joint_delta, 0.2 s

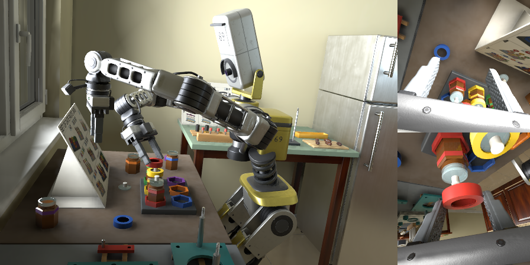R joints 94 6 -92 75 -45 76 -74, 364 124 167, -50 45 -74, -67 -74 1, 55. L joints 117 30 -106 64 -69 99 -134, 540 220 262, 0 0 -100, 24 -97 0, 69. Torso joints 298. Base. Camera 438 1290 544, -18 -96 -23, -98 16 10

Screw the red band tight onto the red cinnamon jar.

R477442490448493515448488 L500500500500500500500500 B500500500
